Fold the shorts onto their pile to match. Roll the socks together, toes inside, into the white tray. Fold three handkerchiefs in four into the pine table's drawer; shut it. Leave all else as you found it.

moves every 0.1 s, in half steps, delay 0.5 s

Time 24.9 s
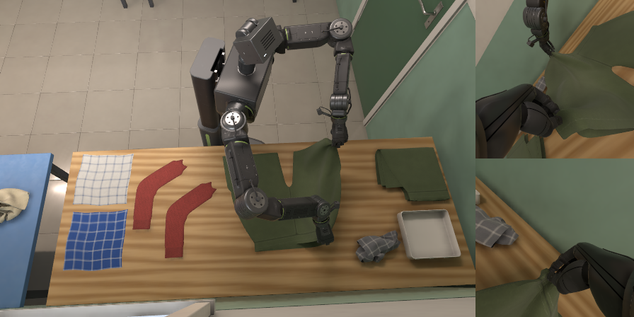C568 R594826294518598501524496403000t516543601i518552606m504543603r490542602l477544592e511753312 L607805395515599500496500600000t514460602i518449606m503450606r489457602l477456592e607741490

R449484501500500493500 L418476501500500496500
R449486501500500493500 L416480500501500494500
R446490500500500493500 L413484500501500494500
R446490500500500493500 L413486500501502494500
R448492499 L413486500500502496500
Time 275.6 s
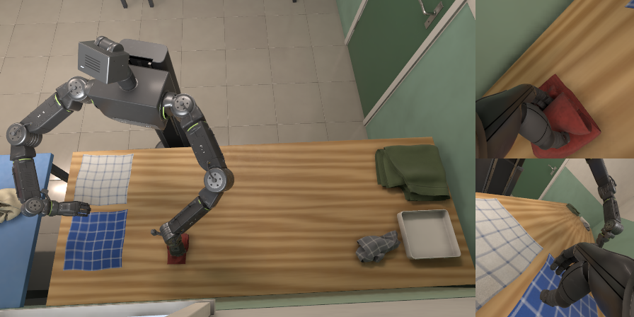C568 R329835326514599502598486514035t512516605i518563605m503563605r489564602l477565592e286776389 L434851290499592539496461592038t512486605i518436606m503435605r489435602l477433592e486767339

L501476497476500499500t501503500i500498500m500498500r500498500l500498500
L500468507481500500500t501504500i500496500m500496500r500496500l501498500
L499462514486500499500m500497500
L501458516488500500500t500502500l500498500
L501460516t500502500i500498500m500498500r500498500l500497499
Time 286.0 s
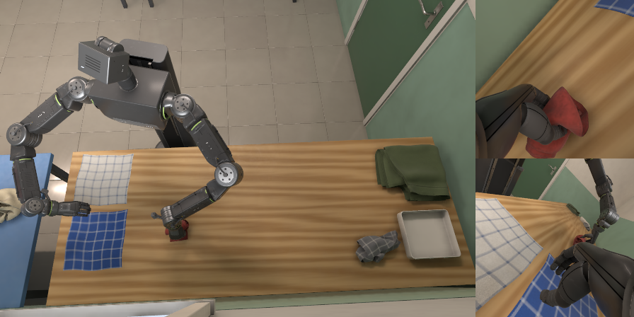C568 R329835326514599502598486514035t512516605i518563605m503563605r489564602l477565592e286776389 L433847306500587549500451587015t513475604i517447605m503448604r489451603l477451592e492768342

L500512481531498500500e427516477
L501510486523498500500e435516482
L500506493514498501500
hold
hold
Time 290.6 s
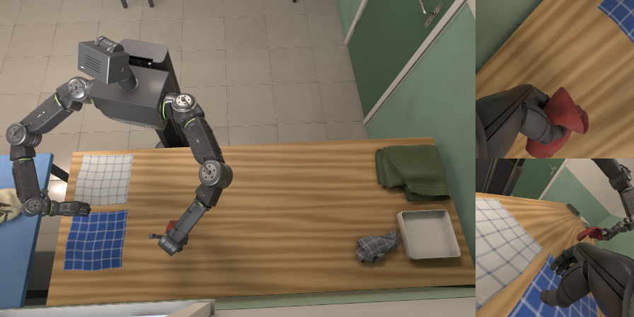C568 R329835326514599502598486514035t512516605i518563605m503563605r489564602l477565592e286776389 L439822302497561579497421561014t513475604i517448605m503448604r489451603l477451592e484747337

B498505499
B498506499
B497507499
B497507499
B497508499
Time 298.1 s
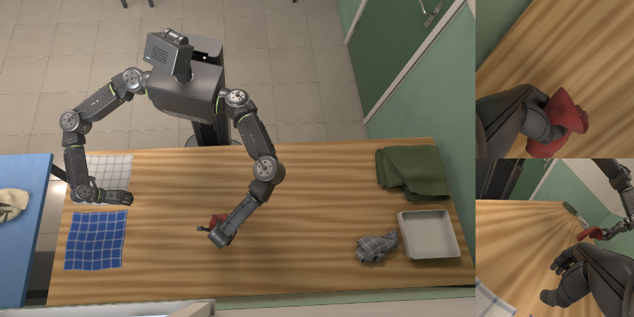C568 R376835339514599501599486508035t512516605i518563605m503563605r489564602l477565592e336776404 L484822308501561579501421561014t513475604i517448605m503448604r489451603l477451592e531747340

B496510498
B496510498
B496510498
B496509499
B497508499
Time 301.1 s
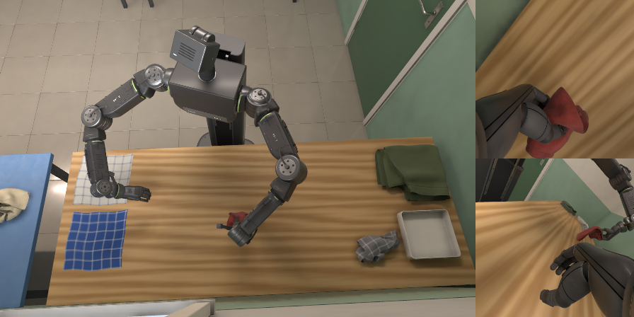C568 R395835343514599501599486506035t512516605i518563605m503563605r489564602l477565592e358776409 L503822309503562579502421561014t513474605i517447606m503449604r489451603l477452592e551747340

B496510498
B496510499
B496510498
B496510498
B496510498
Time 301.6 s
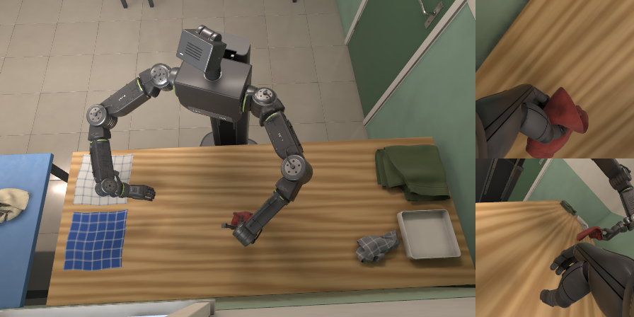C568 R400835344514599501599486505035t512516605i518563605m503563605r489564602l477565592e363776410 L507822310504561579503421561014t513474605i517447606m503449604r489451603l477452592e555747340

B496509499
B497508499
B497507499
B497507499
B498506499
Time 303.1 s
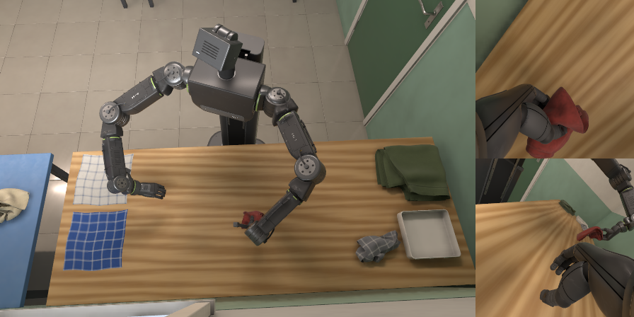C568 R411835346514599501599486504035t512516605i518563605m503563605r489564602l477565592e375776413 L518822310505561579504421561014t514474605i517447606m503449604r489451603l477452592e566747341

B498505499
B498505499
B498506499
B497507499
B497508499
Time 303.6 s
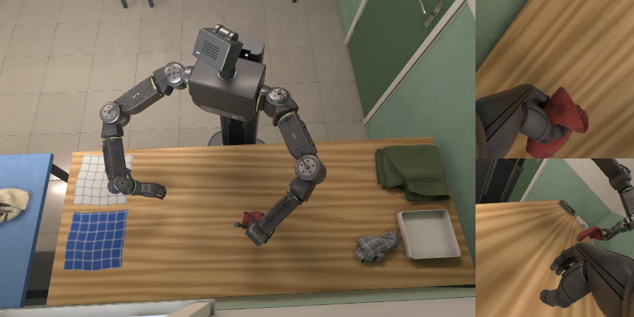C568 R412835346514599501599486504035t512516605i518563605m503563605r489564602l477565592e375776413 L518822310505561579504421561014t514474605i517447606m503449604r489451603l477452592e567747340

B496508499
B496509499
B496510498
B496510498
B496510498
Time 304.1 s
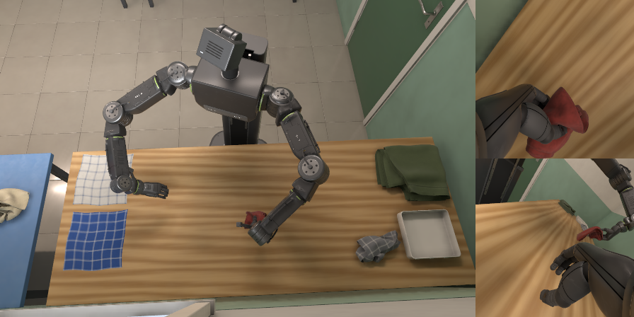C568 R414835347514599501599486503035t512516605i518563605m503563605r489564602l477565592e379776414 L521822310505561579504421561014t514474605i517447606m503449604r489451603l477452592e570747340

Lt500487496 B496510498
B496510498
B496510499
B496510499
B496510498
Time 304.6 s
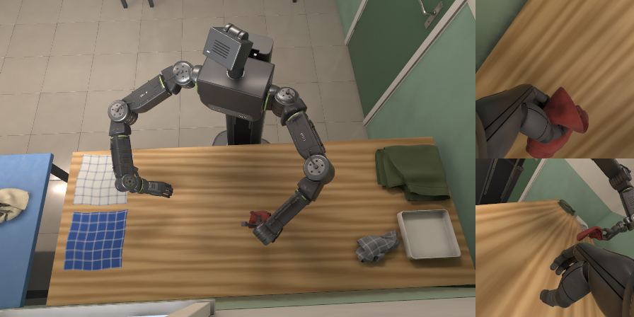C568 R420835348514599500599486503035t512516605i518563605m503563605r489564602l477565592e385776415 L526822311506561579504421561014t514474605i517447606m503449604r489451603l477452592e575747340

B496509498
B497509498
Lm500502500 B497508499
B497507499
B497507499
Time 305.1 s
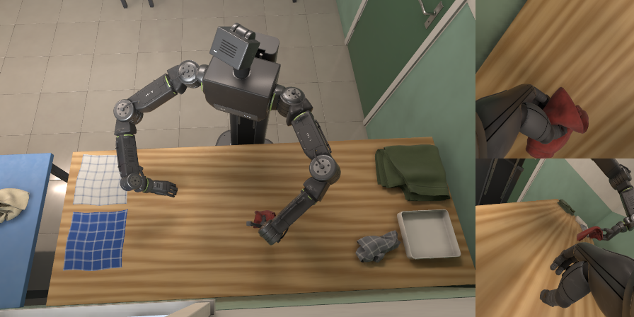C568 R424835349514599500599486502035t512516605i518563605m503563605r489564602l477565592e389776416 L531822311506561579505421561014t514474605i517447606m503449604r489451603l477452592e579747340

Li500509498 B497506499
Lr500503499 B498505499
Lm500502499l500501500 B498504499
Lm500503499 B499504499
Lt500486496
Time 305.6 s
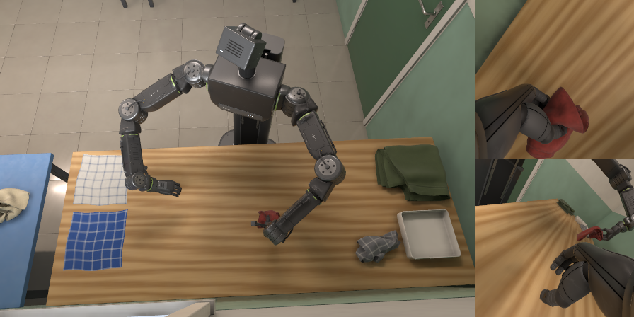C568 R429835349514599500599486502035t512516605i518563605m503563605r489564602l477565592e394776417 L535822311506561579505421561014t514474605i517447606m503449605r489452603l477452592e584747340

B500501500
hold
Li500509497 B499501500
Lr500503499 B499502500
B499503499
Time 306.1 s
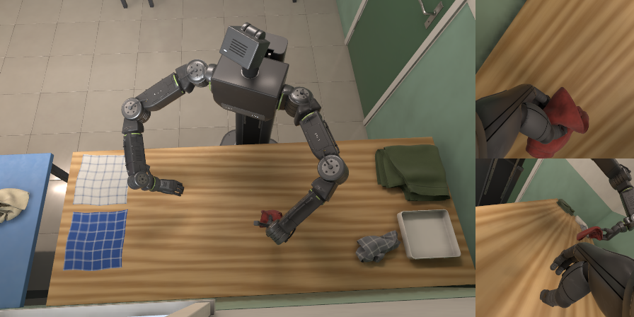C568 R431835350514599500599486501035t512516605i518563605m503563605r489564602l477565592e397776418 L537822311507561579505421561013t514475605i518448606m503449605r489452603l477453592e586747340

B499504499
B498505499
B497506499
B497506499
B497507499
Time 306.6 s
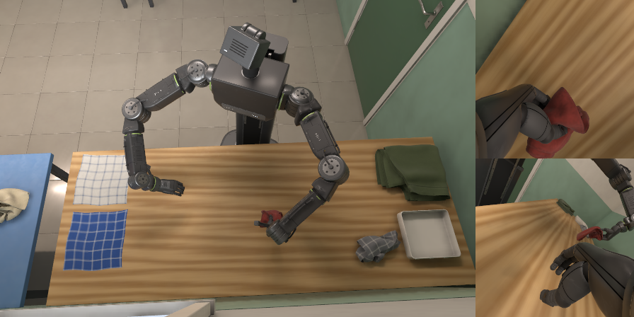C568 R432835350514599500599486501035t512516605i518563605m503563605r489564602l477565592e397776418 L538822311507561579505421561013t514475605i518448606m503450605r489452603l476453592e587747340

B497508499
B497509499
B496509498
B496509498
B496510498
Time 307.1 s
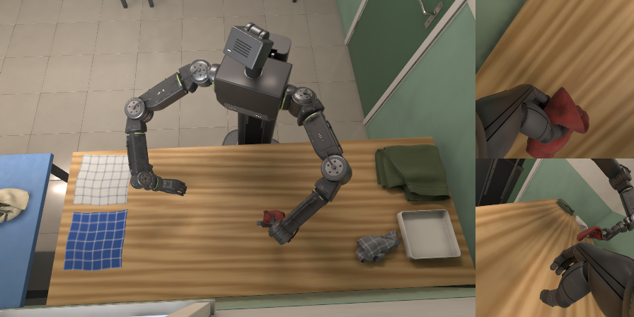C568 R435835351514599500599486501035t512516605i518563605m503563605r489564602l477565592e401776418 L540822311507561579506421561013t514475605i518449606m503450605r489453603l476453592e590747340

B496510499
B496510498
B496510498
B496510498
B496510499
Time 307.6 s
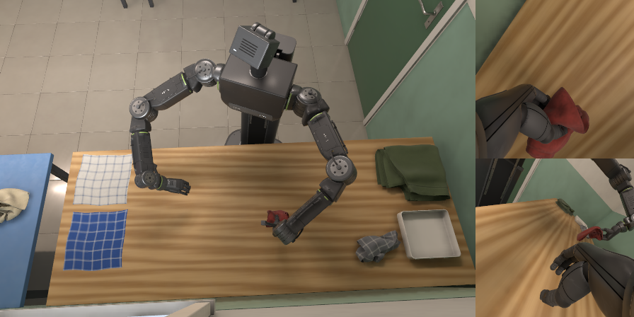C568 R439835351514599500599486500035t512516605i518563605m503563605r489564602l477565592e405776419 L544822311508561579506421561013t514475605i518449606m503450605r489453603l476453592e594747340

B496510499
B496509498
B497508498
B497508499
B497508499
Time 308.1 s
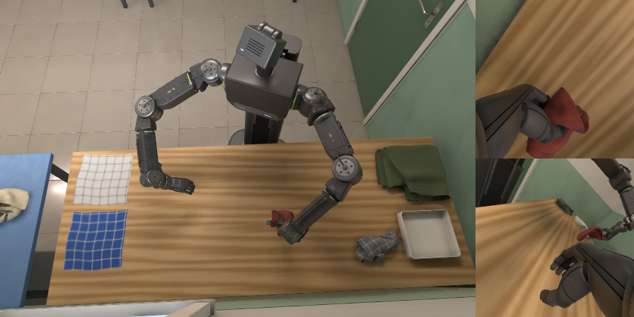C568 R444835352514599500599486500035t512516605i518563605m503563605r489564602l477565592e410776420 L549822311508561578506421561013t514475605i518449606m503450605r489453603l476453592e599747340

B497507499
B498505499
B498504499
B498504499
hold
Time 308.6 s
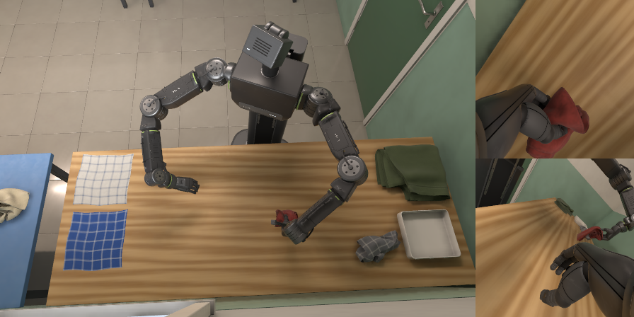C568 R448835352514599500599486499035t512516605i518563605m503563605r489564602l477565592e415776421 L553822311508561578507421561013t514475605i518449606m503450605r489453603l476453592e603747339

B500502500
hold
hold
B499501500
B499502499
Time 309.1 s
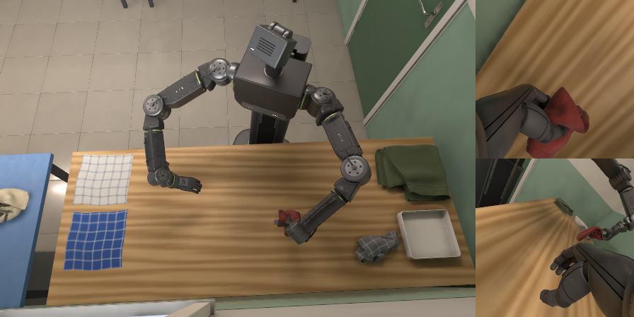C568 R451835353514599500599486499035t512516605i518563605m503563605r489564602l477565592e418776422 L556822312509561578507421561013t514475605i518449606m503450605r489453603l476453592e606747339

B498504499
B498505499
B498505499
B498506499
B497507499
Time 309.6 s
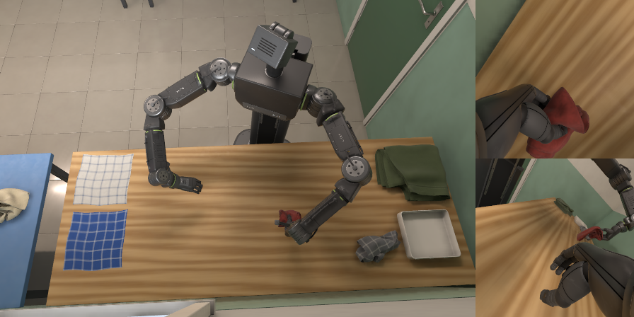C568 R452835353514599500599486499035t512516605i518563605m503563605r489564602l477565592e419776421 L557822311509561578507421561013t514475605i518449606m503450605r489453603l476453592e607747339

B497508499
B496508499
B496509498
B496510498
B496510498
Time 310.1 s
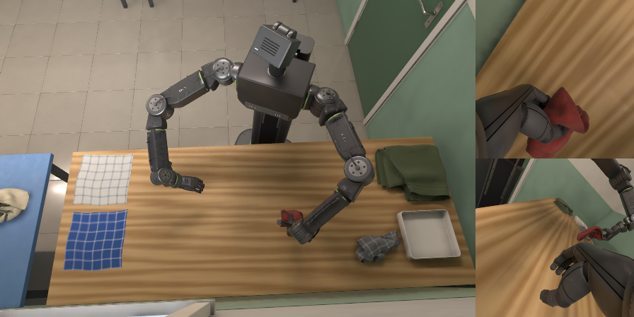C568 R455835353514599500599486498035t512516605i518563605m503563605r489564602l477565592e423776422 L559822311509561578507421561013t514475605i518449606m503450605r489453603l476453592e610747339

B496510499
B496510499
B496510498
B496510498
B496510498
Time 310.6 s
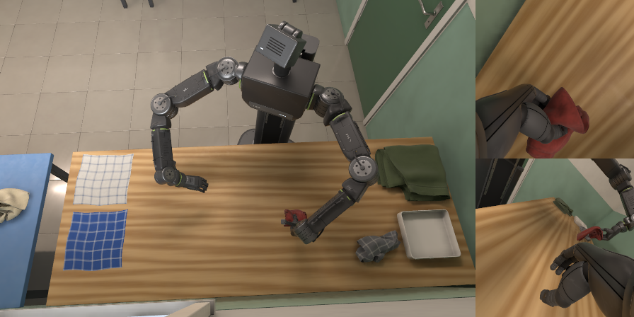C568 R459835354514599500599486498035t512516605i518563605m503563605r489564602l477565592e427776423 L563822312510562578507421561013t514475605i518449606m503450605r489453603l476453592e613747339

B496509498
B496509499
B497509499
B497508499
B497507498
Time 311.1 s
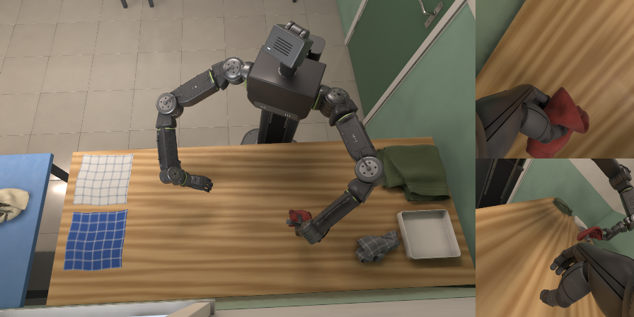C568 R464835355514599500599486497035t512516605i518563605m503563605r489564602l477565592e433776424 L569822312510561578508421561013t514475605i518449606m503450605r489453603l476453592e619747338

B497507499
B498506499
B498505499
B498504499
hold
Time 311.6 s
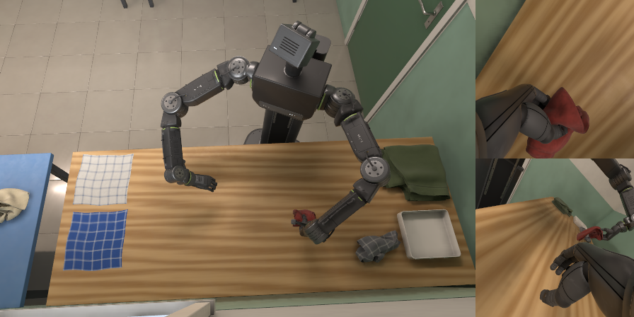C568 R469835355514599500599486497035t512516605i518563605m503563605r489564602l477565592e437776424 L573822311510561578508421561013t514475605i518449606m503450605r489453603l476453592e623747338

B500501500
hold
B500501500
B499502500
B499503499
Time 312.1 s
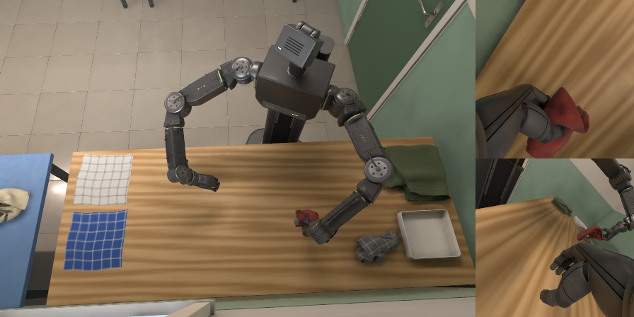C568 R472835355514599500599486496035t512516605i518563605m503563605r489564602l477565592e440776425 L575822311511561578508421561013t514475605i518449606m503450605r489453603l476453592e626747338

B499503499
B498504499
B497505499
B497506499
B498507499
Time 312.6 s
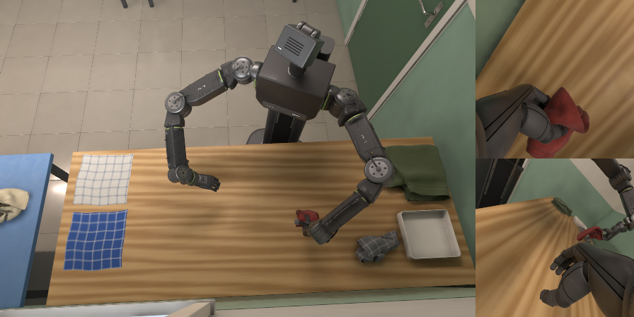C568 R472835355514599500599486496035t512516605i518563605m503563605r489564602l477565592e441776425 L576822311511561578508421561013t514475605i518449606m503450605r489453603l476453592e626747338

B497508499
B497509499
B496509499
B496509498
B496509498
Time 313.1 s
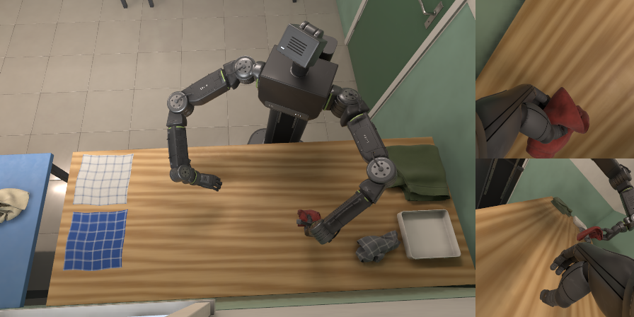C568 R474835356514599499599486496035t512516605i518563605m503563605r489564602l477565592e443776425 L578822312511561578508421561013t514475605i518449606m503450605r489453603l476453592e628747338

B496510498
B496510498
B496510498
B496510499
B496510499
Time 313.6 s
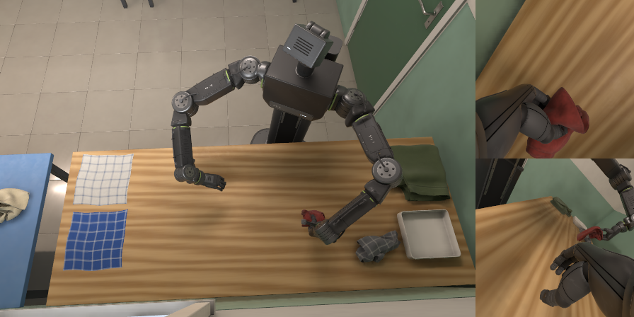C568 R479835356514599499599486495035t512516605i518563605m503563605r489564602l477565592e449776426 L583822311511561578509421561013t514475605i518449606m503450605r489453603l476453592e634747337

B496510498
B496510498
B496509498
B497508499
B497507499
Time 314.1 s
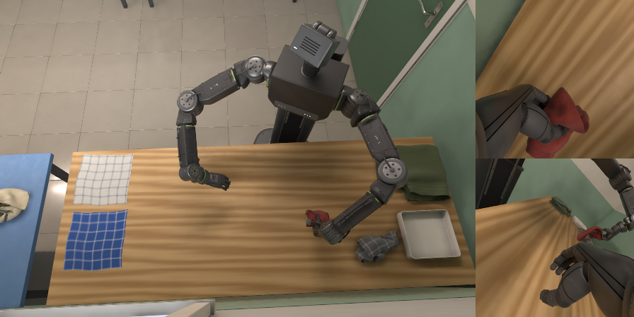C568 R484835357514599499599486495035t512516605i518563605m503563605r489564602l477565592e454776427 L587822311512561578509421561013t514475605i518449606m503450605r489453603l476453592e638747337

B497507499
B498506499
B498505499
B498504499
B499504499
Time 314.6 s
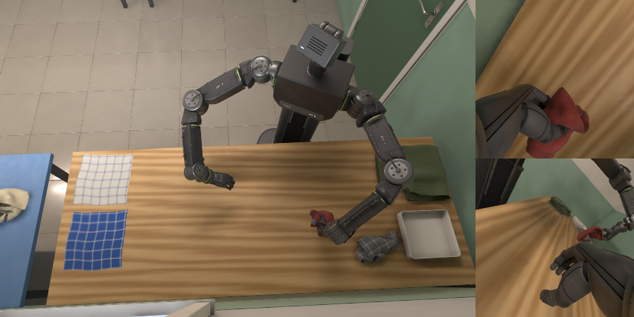C568 R489835357514599499599486494035t512516605i518563605m503563605r489564602l477565592e459776427 L591822311512561578510421561013t514475605i518449606m503450605r489453603l476453592e642747336

hold
B499501500
hold
B499501500
B500502500
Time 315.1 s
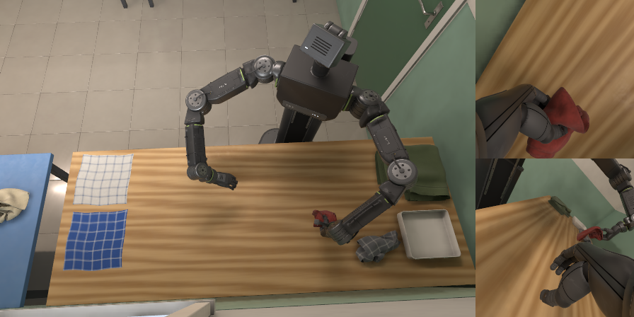C568 R491835357514599499599486494035t512516605i518563605m503563605r489564602l477565592e462776428 L594822311513561578510421561013t514475605i518449606m503450605r489453603l476453592e645747336

B499503500
B499504499
B498505499
B498506499
B497506499
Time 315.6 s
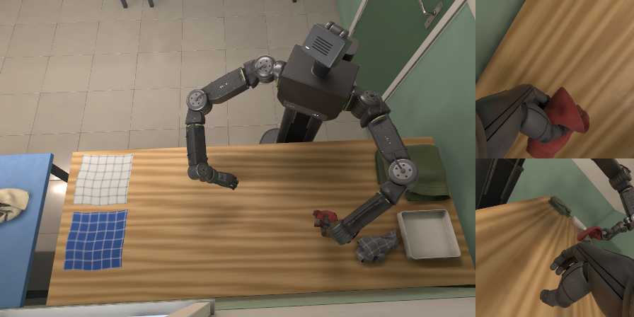C568 R492835358514599499599486494035t512516605i518563605m503563605r489564602l477565592e463776428 L595822311513561578510421561013t514475605i518449606m503450605r489453603l476453592e646747336

B497507499
B496508499
B496509498
B496510498
B496511498
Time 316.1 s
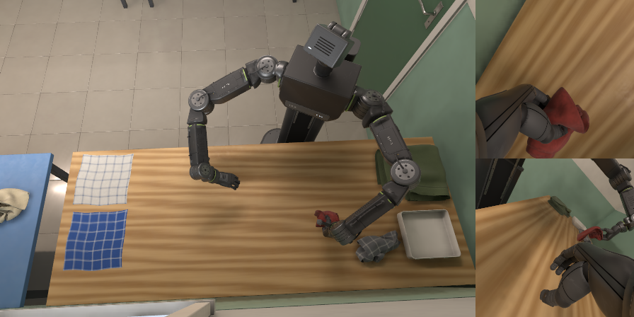C568 R495835358514599499599486494035t512516605i518563605m503563605r489564602l477565592e466776428 L597822311513561578510421561013t514475605i518449606m503450605r489453603l476453592e649747336

B496512498
B495512498
B495513498
B494514498
B494514497
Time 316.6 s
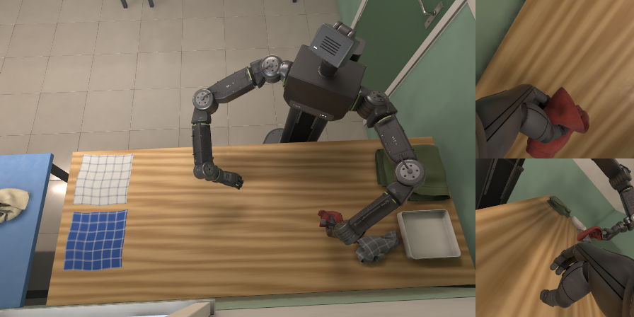C568 R499835358514599499599486493035t512516605i518563605m503563605r489564602l477565592e470776428 L601822311513561578510421561013t514475605i518449606m503450605r489453603l476453592e652747335

B494514497
B494515497
B494516498
B494516498
B494516497
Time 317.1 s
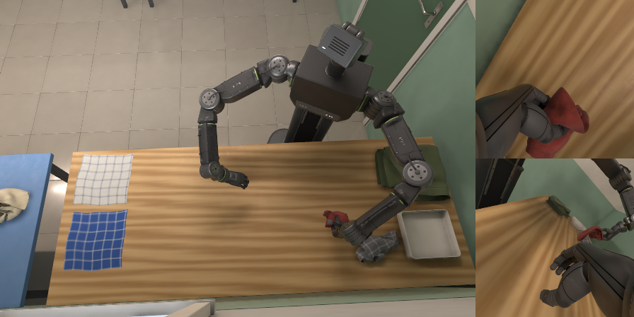C568 R505835358514599499599486492035t512516605i518563605m503563605r489564602l477565592e477776429 L607822310514561578511421561013t514475605i518449606m503450605r489453603l476453592e659747335

B493516497
B493516497
B493517497
B493517497
B493517497
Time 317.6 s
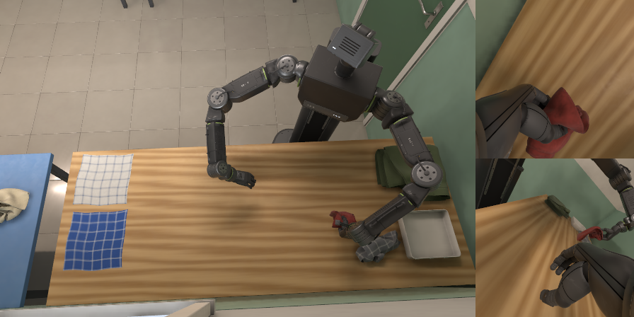C568 R513835359514599499599486491035t512516605i518563605m503563605r489564602l477565592e486776430 L614822310515561578511421560013t514475605i518449606m503450605r489453603l476453592e666747334

B494517497
B494517497
B493516498
B493516498
B494516497
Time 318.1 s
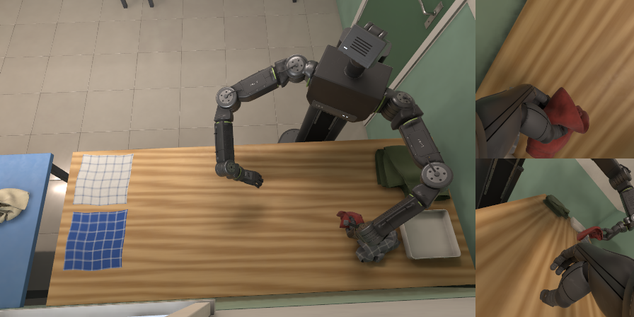C568 R521835360514599499599486490035t512516605i518563605m503563605r489564602l477565592e495776431 L622822309516561577512421560013t514475605i518449606m503450605r489453603l476453592e674747333

B494515497
B494515497
B494515498
B494514498
B494514498
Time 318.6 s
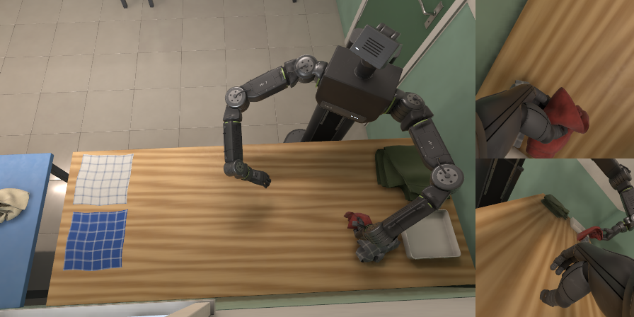C568 R530835360514599499598486489035t512516605i518563605m503563605r489564602l477565592e504776431 L631822308516561577513421560013t514475605i518449606m503450605r489453603l476453592e683747331

B495513497
B495512498
B495512498
B495511498
B496510498
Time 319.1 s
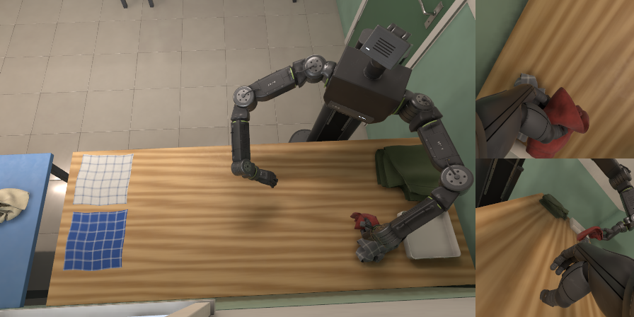C568 R538835360514599498598486488035t512516605i518563605m503563605r489564602l477565592e512776432 L638822308517561577513421560013t514475605i518449606m503450605r489453603l476453592e690747330

B497509499
B497509499
B497508498
B497507498
B497506499
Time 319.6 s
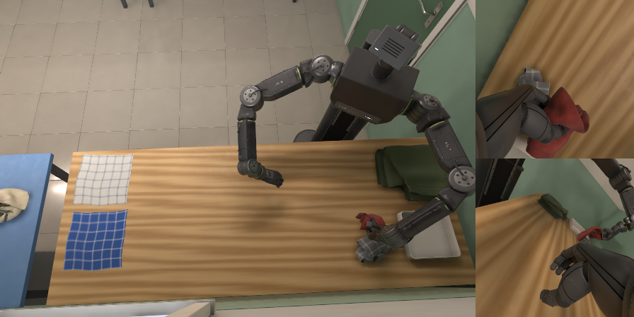C568 R544835360514599498598486487035t512516605i518563605m503563605r489564602l477565592e519776432 L644822307518561577514421560013t514475605i518449606m503450605r489453603l476453592e696747329

B498505500
B498504499
B499503499
B499502500
hold
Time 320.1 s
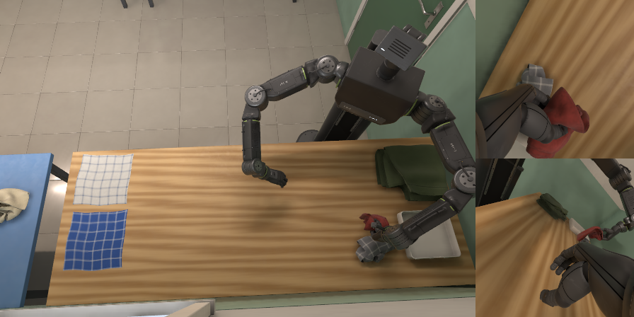C568 R548835360514599498598486487035t512516605i518563605m503563605r489564602l477565592e524776432 L648822307518561577514421560013t514475605i518449606m503450605r489453603l476453592e700747328

hold
hold
hold
hold
hold
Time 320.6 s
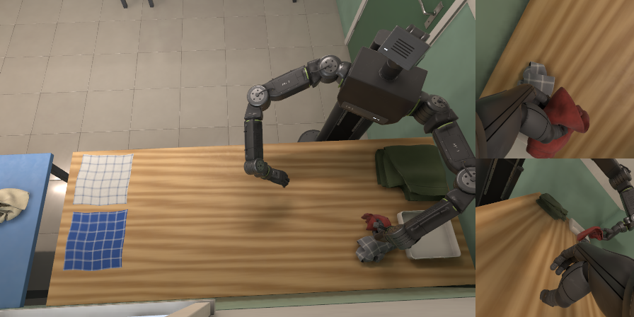C568 R550835360514599498598486487035t512516605i518563605m503563605r489564602l477565592e526776432 L650822306518561577514421560013t514475605i518449606m503450605r489453603l476453592e702747328

hold
hold
hold
hold
hold
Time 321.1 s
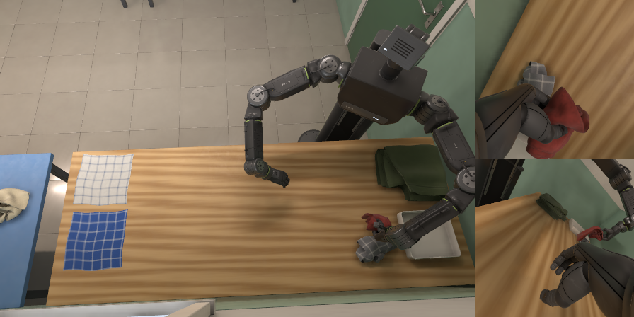C568 R551835360514599498598486487035t512516605i518563605m503563605r489564602l477565592e526776432 L650822307518561577514421560013t514475605i518449606m503450605r489453603l476453592e702747328

hold
L519490500498498501500
L538480500496496500500
L557468498494494501500
L571462496494494501500
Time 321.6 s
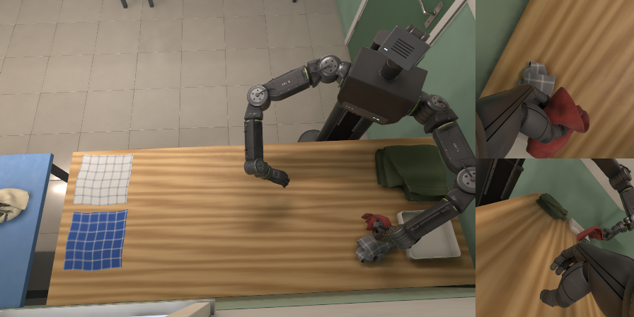C568 R551835360514599498598486487035t512516605i518563605m503563605r489564602l477565592e526776432 L650822307518561577514421560013t514475605i518449606m503450605r489453603l476453592e702747328

L578462494494494501500
L583468493494494501500
L585478492494492501500e566490527
L586486491494492501500
L591494491496492500500
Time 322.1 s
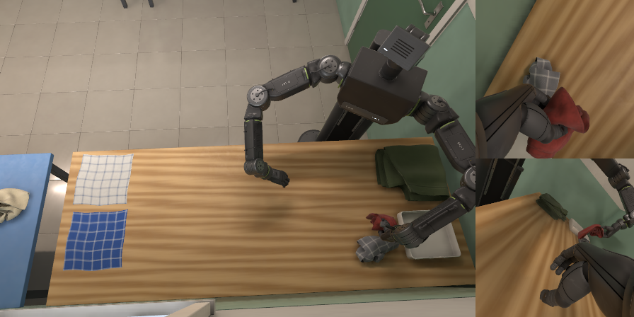C568 R550835360514599498598486487035t512516605i518563605m503563605r489564602l477565592e526776432 L656819306516564576513423562013t514475605i518449606m503450605r489453603l476453592e708746329

L596498488497492499500
L599500486497492499500
L600500483497492499500
L599500481497492499500
L599500481497490499500e538506528
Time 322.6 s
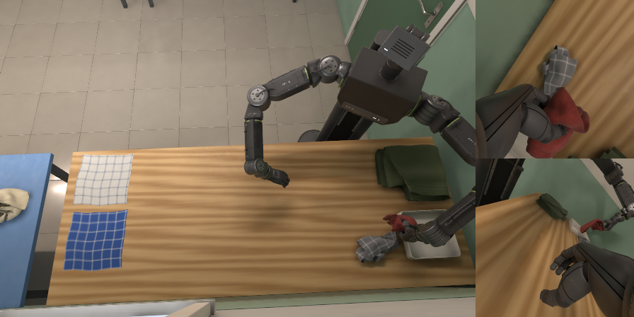C568 R551835360514599498598486487035t512516605i518563605m503563605r489564602l477565592e526776432 L675814304510568573510426567013t514475605i518449606m503450605r489453603l476453592e727743337

L593500480497490499500e532504525
L588502479497488499500e523504519
L579510475496488498500e514508510
L572522472496488498500e503510501
L561544469497490499500e489512490
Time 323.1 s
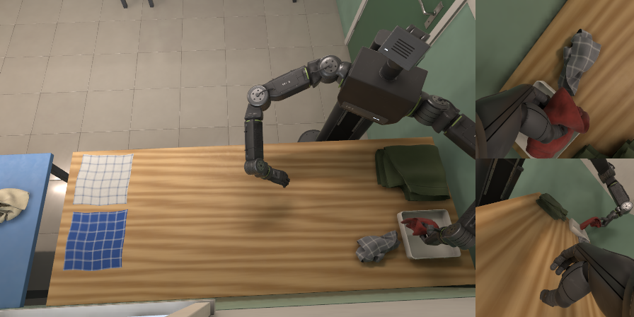C568 R551835360514599498598486487035t512516605i518563605m503563605r489564602l477565592e526776432 L696814300506569572506428569013t514475605i518448606m503450605r489453603l476453592e738747344

L550560471497490499500e478514480
L532562480e476518477
L517554489499496498500e482520485
L504544500e488524488
L502536503
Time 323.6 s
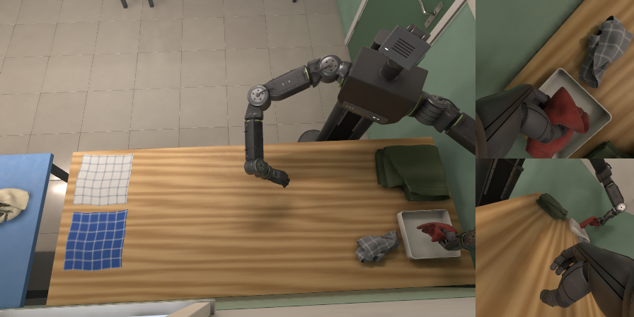C568 R551835360514599498598486487035t512516605i518563605m503563605r489564602l477565592e526776432 L711817295500570571500429570013t514475605i518448606m503450605r489453603l476453592e741748347

L499528503
L499520503
L499512503
hold
L499500503
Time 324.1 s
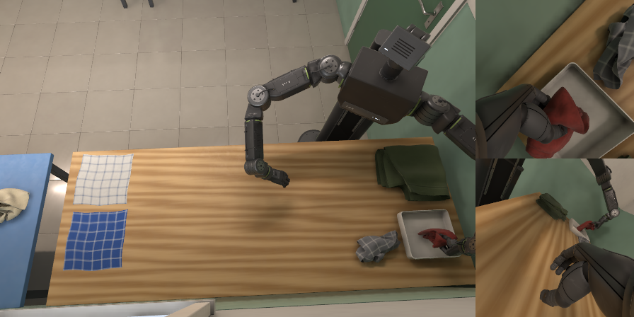C568 R551835360514599498598486487035t512516605i518563605m503563605r489564602l477565592e526776432 L717829292497570571497429570013t514475605i518448606m503450605r489453603l476453592e738752343

hold
hold
hold
hold
L499496503
